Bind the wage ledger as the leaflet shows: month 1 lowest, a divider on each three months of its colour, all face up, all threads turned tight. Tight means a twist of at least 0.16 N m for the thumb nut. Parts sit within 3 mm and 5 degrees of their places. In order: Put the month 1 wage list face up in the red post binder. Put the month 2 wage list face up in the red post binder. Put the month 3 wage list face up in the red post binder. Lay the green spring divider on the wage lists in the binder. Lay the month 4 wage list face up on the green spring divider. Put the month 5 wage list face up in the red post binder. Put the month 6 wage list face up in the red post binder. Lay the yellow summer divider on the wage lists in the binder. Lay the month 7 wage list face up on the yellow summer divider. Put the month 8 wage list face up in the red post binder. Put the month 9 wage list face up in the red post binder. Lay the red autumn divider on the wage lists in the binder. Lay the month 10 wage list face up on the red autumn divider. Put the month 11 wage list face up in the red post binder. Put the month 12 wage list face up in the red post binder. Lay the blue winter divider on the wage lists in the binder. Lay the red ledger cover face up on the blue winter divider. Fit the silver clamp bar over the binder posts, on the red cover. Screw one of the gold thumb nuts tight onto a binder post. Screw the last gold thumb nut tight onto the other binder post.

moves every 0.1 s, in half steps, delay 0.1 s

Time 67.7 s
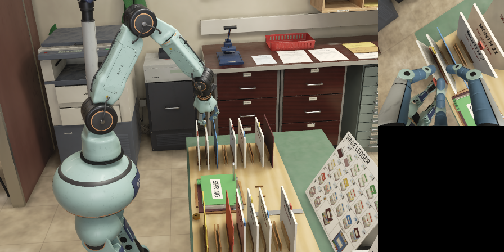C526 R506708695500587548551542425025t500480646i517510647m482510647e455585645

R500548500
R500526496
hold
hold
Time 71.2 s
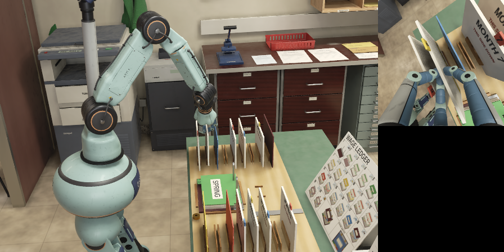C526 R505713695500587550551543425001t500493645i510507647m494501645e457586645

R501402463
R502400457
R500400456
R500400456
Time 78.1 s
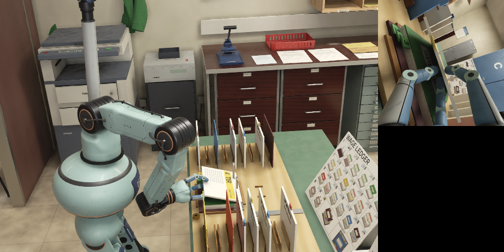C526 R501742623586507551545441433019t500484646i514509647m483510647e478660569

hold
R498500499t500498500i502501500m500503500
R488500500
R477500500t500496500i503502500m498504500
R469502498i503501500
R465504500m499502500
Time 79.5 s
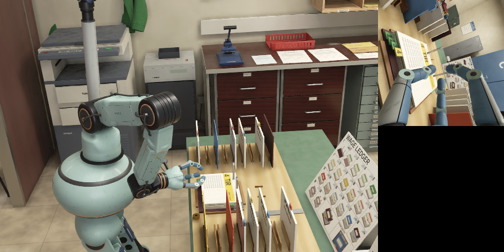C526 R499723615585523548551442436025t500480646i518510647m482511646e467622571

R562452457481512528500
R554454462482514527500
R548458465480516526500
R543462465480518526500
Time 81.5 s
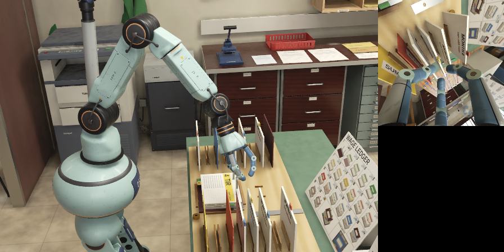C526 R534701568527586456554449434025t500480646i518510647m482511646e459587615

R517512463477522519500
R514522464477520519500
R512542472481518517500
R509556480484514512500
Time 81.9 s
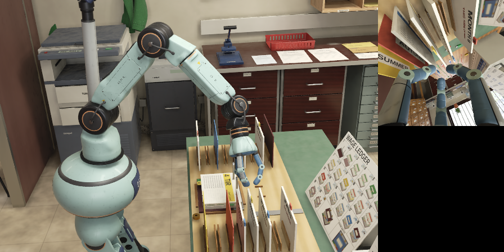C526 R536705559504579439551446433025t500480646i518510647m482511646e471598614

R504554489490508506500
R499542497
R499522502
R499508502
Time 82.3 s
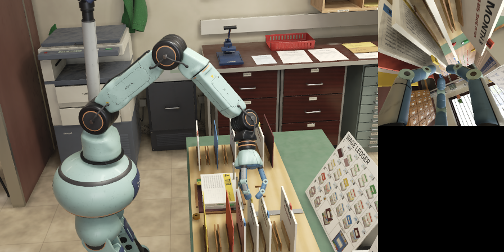C526 R537714558500576436550444434025t500480646i518510647m482511646e478605614

hold
hold
R500514500
R500528500
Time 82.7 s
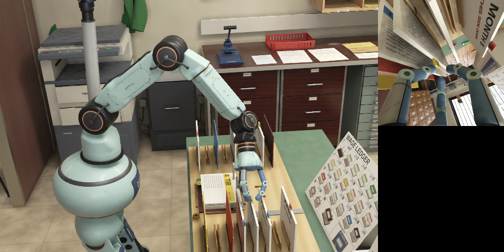C526 R537715558500576436550444434025t500480646i518510647m482511646e478605613

R502534501t500505498i494497497m505496497
R502532501t500502500i498499500m502498500
R500528500t500506498i492496497m507496497
R500524500t500510495i486492493m513493493
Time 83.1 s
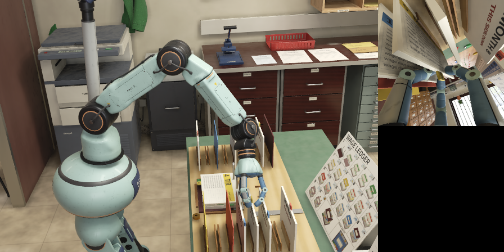C526 R537722558500576435550444434018t500483646i515508646m485508645e481609613

R500514500t500502499i498499499m502499499
Rt500495502i505503503m495503503
Rt500493504i508503504m492506505
R500502500t500499503i506502503
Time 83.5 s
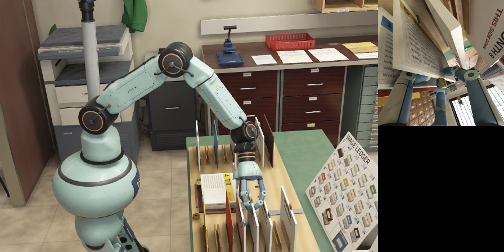C526 R537724558500576435550444434017t500482646i514509646m485508646e482610613

Rt500503501i503501501m498502501
Rt500506500i502500500
Rt500506499
Rt500506500
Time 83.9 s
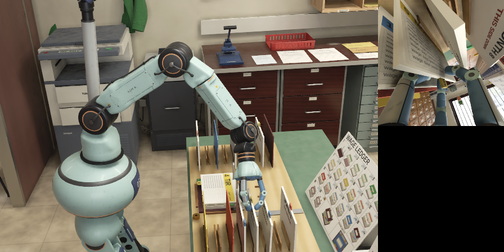C526 R537724558501576436550444434016t500488647i514509646m483510647e482610613

Rt500505500
Rt500505500
Rt500506500
Rt500509496i491494496m511493495
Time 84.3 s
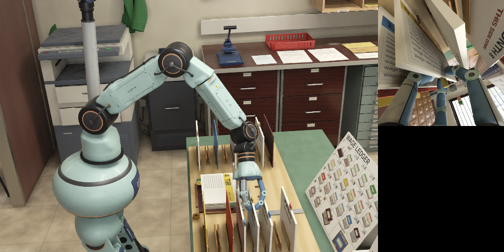C526 R537724558501576436550444434013t500493647i514509646m483510647e482610613

Rt500516489i481488488m521487487
Rt500521484i473483480m528483480
Rt500514490i480487487m515491490
Rt500510493i485490491m508495495
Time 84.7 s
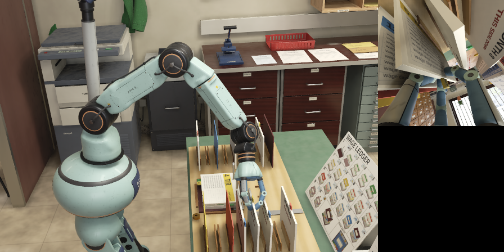C526 R537724558501576436551444434001t500495645i512508645m494504642e482610613

Rt500512492i483489489m510494494
Rt500515490i480488486m513492491
R500496500t500513492i483489489m510494493
R500478500
R499456502t500515490i480488487m513493491
R499430506t500518488i478487484m515491489
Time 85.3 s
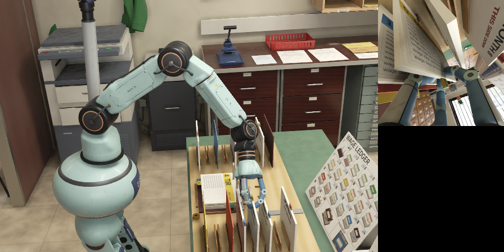C526 R537718558500576436551444434001t500495645i512507645m494504642e480607613

R499412513t500520487i475485482m517490487
R501402526
R501400538m518490487
R500400544
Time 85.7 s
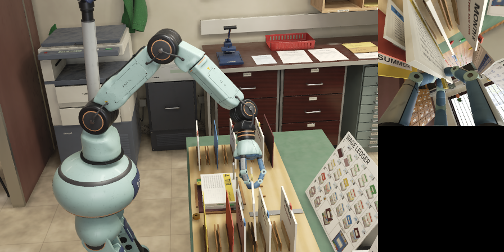C526 R537699563501577436550444434001t500495645i511508645m494503642e471596618

R500400544
R500400544503500499500
R503402543505498496500
R504424533514496487500
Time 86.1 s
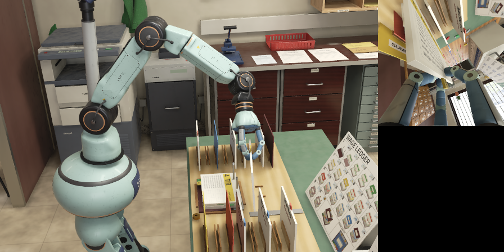C526 R537678573503578437550445434001t500495645i511508645m494503642e460587623

R508448523523494481500
R508468514526492476500
R508480509525492473500
R507490508523492472500
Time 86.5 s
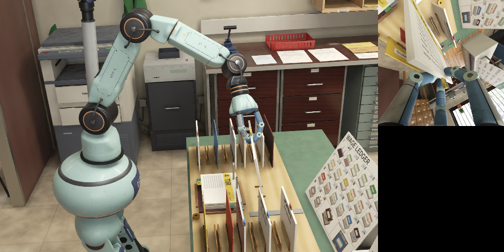C526 R540670578522586454544449426001t500495645i511508645m494503642e449581623

R507496508523490469500i477483482
R506502510521492468500
R505506512519492467500
R503512515517492466500
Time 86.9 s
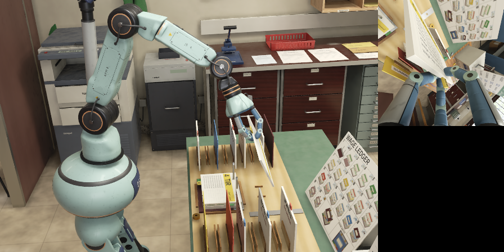C526 R541671580542585468538451421000t500495645i511508645m494503642e441577622

R502518520514494464500
R500526521511496465500
R498532524509498464500
R494538526508498463500
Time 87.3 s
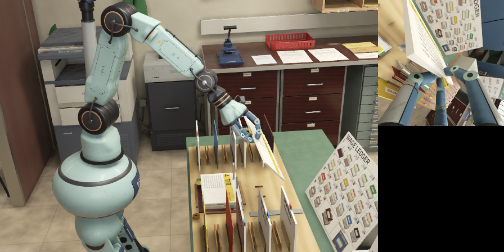C526 R542676585564573477527450418001t500495645i511508645m494503642e438576622

R490544533506500462500
R488550544504504461500
R486552548503508463500
R482554554501512463500
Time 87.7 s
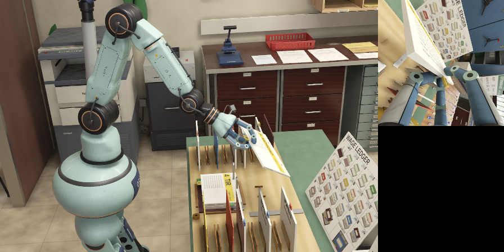C526 R540687595582552476508447415001t500495645i511507645m494503642e445578621

R478552561497518466500
R472550567493522468500
R469548570490522469500
R461546570489524471500
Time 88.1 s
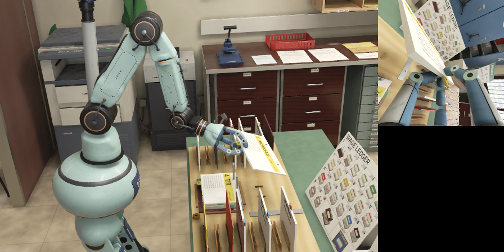C526 R533697608586531460482444419001t500495645i511507645m494503642e464590630

R452548571489524471500
R440550571487524471500
R433550567487522471500
R426552563487520471500
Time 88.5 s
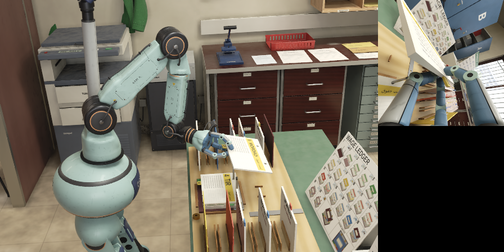C526 R521706620583512445461443428001t500495645i511507645m494503641e480612657

R421554556487518474500
R424558544490514481500
R430556529495508485500
R449548512498504492500
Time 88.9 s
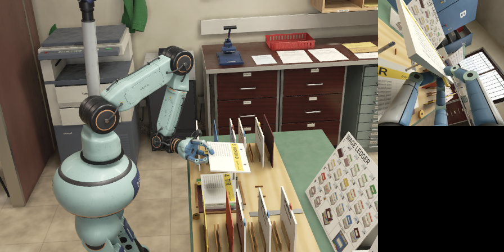C526 R505717629578495438446444437001t500495645i511507645m494503641e480637682

R467536501
R485522498
hold
hold
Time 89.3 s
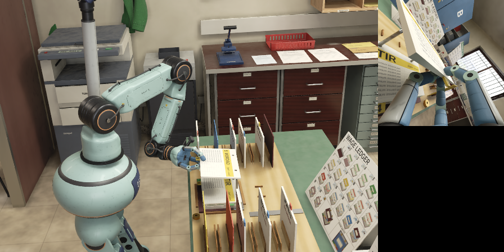C526 R500721630577494437445445437001t500495645i511507645m494503641e479644687

hold
hold
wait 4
R500514500498498496500
R500528500496498495500
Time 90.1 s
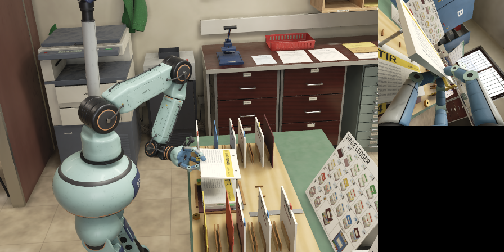C526 R500722630578494437445445437001t500495645i511507645m494503641e479646687

R500532500497498498500
R501528498497498498500
R501524498
R500518500
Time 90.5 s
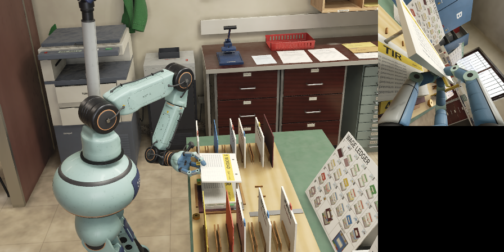C526 R500728629578491438445444438001t500495645i511507645m494503641e481655687

R500514500
R500514500
hold
R500502500
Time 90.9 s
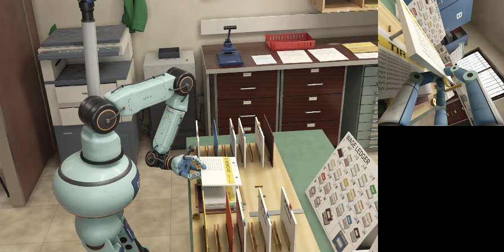C526 R500732629578491438445444438001t500495645i511507645m494503641e481658687

hold
hold
R500508500501498503500
R502518501500498507500
R502524501500500512500
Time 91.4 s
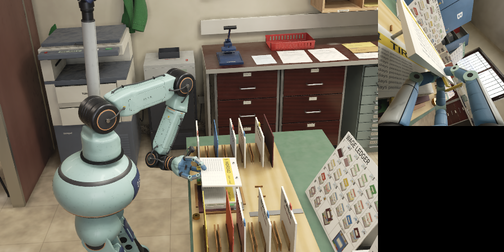C526 R501733630579493439446444437001t500495645i511507645m494503641e481659687

R502528501501502514500
R500524500499500513500
R500518500499500509500t500515491i481487487m513493491
R500510500500500504500t500505497i493495496m505497497
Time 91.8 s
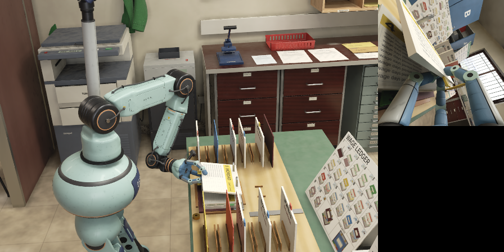C526 R501738630579500439452438438001t500495645i511507645m494503641e481659687

Rt500499500i501500500m499501500
Rt500497500i503502500m497502500
Rt500497500m499500500
Rm502499499
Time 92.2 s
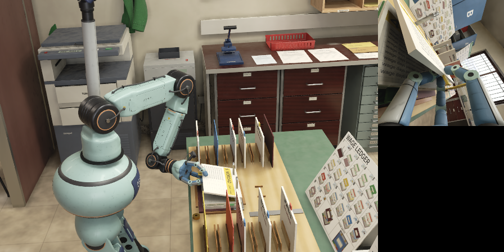C526 R501739630579501439452438438006t500492646i515508646m492504642e481659687

Rm502499500
Rt500500499i499500500m502499500
Ri496498500
Rt500501499
hold
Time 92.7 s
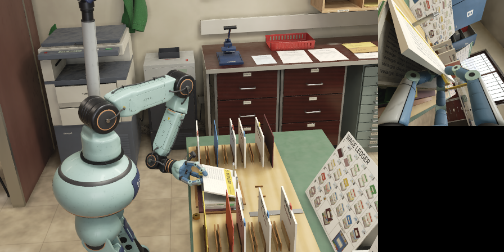C526 R501739630579501439452438438005t500490645i513508646m493503642e481660687

hold
R488500500t500500499i499499499m499500500
R475500499t500497500m498501501
R468500500t500493500i501500499m495504502
R465502500t500489501i504502500m492506504
